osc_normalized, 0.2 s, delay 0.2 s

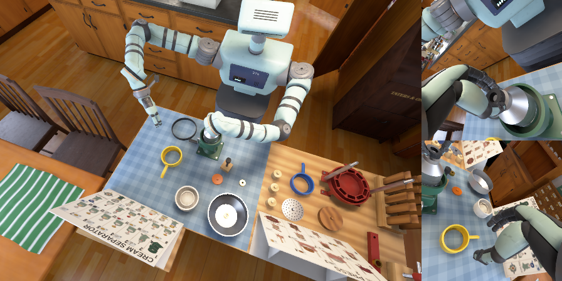R 500 -317 282, 0 0 -100, 71 71 0, 48, tips 13 9 104, 20 70 105, 5 70 105. L 424 -81 235, 0 -1 -100, 86 50 -1, 23, tips 14 -22 104, 21 -57 105, 5 -59 105. Base. Camera 870 41 970, -45 -13 -88, -33 94 3

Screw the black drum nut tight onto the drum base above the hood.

[0.000, -0.003, -0.001, 0.000, 0.000, 0.000, -0.18, 0.000, 0.000, 0.000, 0.000, 0.000, 0.000, 0.000, 0.000, 0.000, -0.003, -0.002, 0.004, 0.003, 0.013, 0.219, 0.34, 0.003, 0.010, 0.002, 0.000, -0.009, -0.001, 0.001, -0.007, 0.000, 0.000, 0.000, 0.000]
